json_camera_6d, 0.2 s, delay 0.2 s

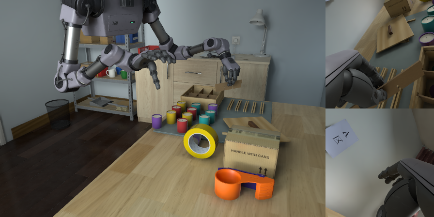R 4 -120 907, 50 73 -46, 38 -67 -63, 96, tips 15 -12 123, 26 105 124, 5 106 125, -16 106 122, -40 102 103. L 359 -137 1426, 3 95 32, -41 -28 87, 0, tips 15 -42 124, 21 -54 125, 5 -54 125, -12 -41 57, -27 -38 53. Base. Camera 496, -2 -94 -35
{"right": {"position": [0.004, -0.120, 0.907], "rotation": [0.774, -0.140, 0.618, 0.385, -0.670, -0.634], "gripper": 0.096, "thumb": [0.015, -0.012, 0.123], "index": [0.026, 0.105, 0.124], "middle": [0.005, 0.106, 0.125], "ring": [-0.016, 0.106, 0.122], "little": [-0.040, 0.102, 0.103]}, "left": {"position": [0.359, -0.137, 1.426], "rotation": [-0.913, 0.151, -0.378, -0.406, -0.278, 0.870], "gripper": 0.000, "thumb": [0.015, -0.042, 0.124], "index": [0.021, -0.054, 0.125], "middle": [0.005, -0.054, 0.125], "ring": [-0.012, -0.041, 0.057], "little": [-0.027, -0.038, 0.053]}, "base": [0.000, 0.000, 0.000]}

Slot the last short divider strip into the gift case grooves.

{"right": {"position": [0.005, -0.120, 0.906], "rotation": [0.775, -0.139, 0.617, 0.384, -0.671, -0.634], "gripper": 0.096, "thumb": [0.015, -0.012, 0.123], "index": [0.026, 0.105, 0.124], "middle": [0.005, 0.106, 0.125], "ring": [-0.016, 0.106, 0.122], "little": [-0.040, 0.102, 0.103]}, "left": {"position": [0.305, -0.149, 1.465], "rotation": [-0.998, -0.017, 0.068, 0.070, -0.291, 0.954], "gripper": 0.001, "thumb": [0.018, -0.065, 0.113], "index": [0.020, -0.039, 0.119], "middle": [0.005, -0.043, 0.119], "ring": [-0.011, -0.041, 0.057], "little": [-0.027, -0.039, 0.051]}, "base": [0.000, 0.000, 0.000]}
